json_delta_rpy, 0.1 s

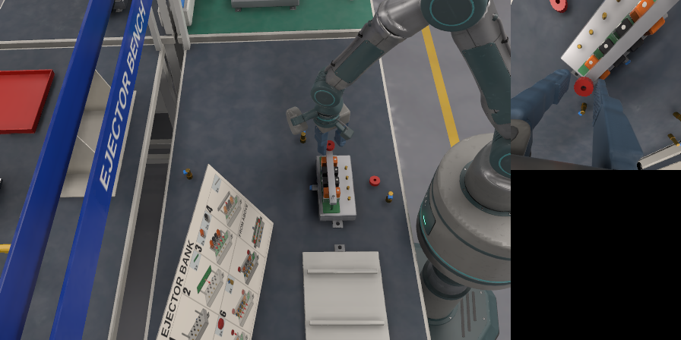R 465 -97 109, 0 -1 -100, 80 60 0, 42. Base. Camera 442 728 1227, 15 -54 -83, -98 -18 -6

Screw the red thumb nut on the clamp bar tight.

{"arm": {"position": {"x": -3.6, "y": 2.1, "z": 0.3}, "rotation": {"roll": -0.1, "pitch": 0.0, "yaw": 12.7}}}
